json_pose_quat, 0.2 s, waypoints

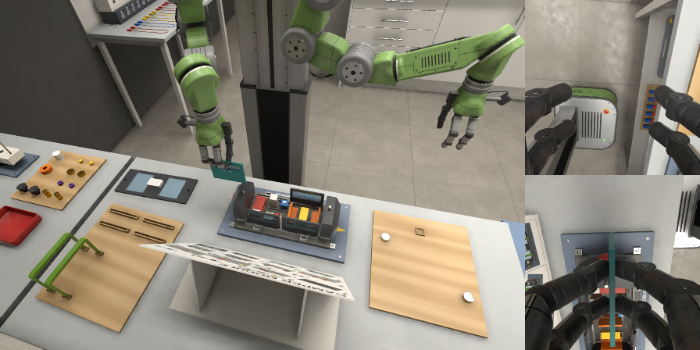R 413 -16 213, 1 4 -100, -100 0 -1, 0, tips 19 -8 146, 18 8 146, -18 7 146, -18 -8 146. L 150 590 200, 0 0 -100, 100 5 0, 69, tips 18 43 147, 18 -42 146, -18 -42 147, -18 42 146. Base. Camera 909 287 776, -63 -23 -74, -28 96 -6
{"right": {"position": [0.413, -0.016, 0.213], "rotation": [0.017, -0.707, 0.707, 0.012], "gripper": 0.000, "thumb": [0.019, -0.008, 0.146], "index": [0.018, 0.008, 0.146], "middle": [-0.018, 0.007, 0.146], "ring": [-0.018, -0.008, 0.146]}, "left": {"position": [0.150, 0.590, 0.200], "rotation": [0.000, 0.690, 0.724, 0.003], "gripper": 0.069, "thumb": [0.018, 0.043, 0.147], "index": [0.018, -0.042, 0.146], "middle": [-0.018, -0.042, 0.147], "ring": [-0.018, 0.042, 0.146]}, "base": [0.000, 0.000, 0.000]}

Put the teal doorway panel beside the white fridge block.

{"right": {"position": [0.396, 0.035, 0.213], "rotation": [0.020, -0.710, 0.703, 0.018], "thumb": [0.019, 0.005, 0.140], "index": [0.018, -0.010, 0.137], "middle": [-0.018, -0.012, 0.136], "ring": [-0.018, 0.010, 0.136]}, "left": {"position": [0.150, 0.590, 0.199], "index": [0.018, -0.043, 0.146], "middle": [-0.018, -0.043, 0.147], "ring": [-0.018, 0.043, 0.146]}}
